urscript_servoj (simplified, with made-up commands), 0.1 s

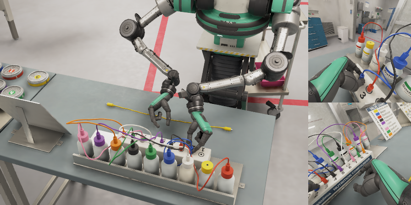R joints 30 54 -68 114 -25 -62 164, 507 -169 59, 71 49 -50, 57 -82 0, 14, tips 15 26 124, 15 67 125, 6 43 74, -10 40 66, -21 40 59. L joints 63 5 -83 68 7 -87 153, 617 -16 76, 63 -24 -74, -35 -94 0, 2, tips 16 -34 124, 16 -57 125, 7 -45 62, -10 -43 55, -22 -42 50. Torso joints 335. Base. Camera 1526 182 1072, -72 -27 -64, -33 94 -3
right: servoj([0.5173, 0.9378, -1.1814, 1.9983, -0.4307, -1.0864, 2.8543])
right: rq_move(217)
right: set_thumb([0.015, 0.026, 0.124])
right: set_index([0.015, 0.067, 0.125])
right: set_middle([0.006, 0.043, 0.074])
right: set_ring([-0.010, 0.040, 0.066])
right: set_little([-0.021, 0.040, 0.059])
left: servoj([1.0936, 0.0803, -1.4491, 1.1907, 0.1165, -1.5140, 2.6689])
left: rq_move(249)
left: set_thumb([0.016, -0.034, 0.124])
left: set_index([0.016, -0.057, 0.125])
left: set_middle([0.007, -0.045, 0.062])
left: set_ring([-0.010, -0.043, 0.055])
left: set_little([-0.022, -0.042, 0.050])
set_torso([0.335])
set_base([0.000, 0.000, 0.0000])

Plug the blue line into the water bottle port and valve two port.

right: servoj([0.5180, 0.9389, -1.1808, 2.0010, -0.4293, -1.0878, 2.8530])
right: rq_move(225)
right: set_thumb([0.015, 0.027, 0.124])
right: set_index([0.014, 0.067, 0.125])
right: set_little([-0.021, 0.040, 0.058])
left: servoj([1.1071, 0.0822, -1.4649, 1.1933, 0.1324, -1.5148, 2.6785])
left: rq_move(255)
left: set_thumb([0.016, -0.034, 0.123])
left: set_index([0.016, -0.058, 0.125])
left: set_middle([0.007, -0.045, 0.063])
left: set_ring([-0.010, -0.043, 0.056])
set_torso([0.334])
set_base([0.000, 0.000, 0.0001])
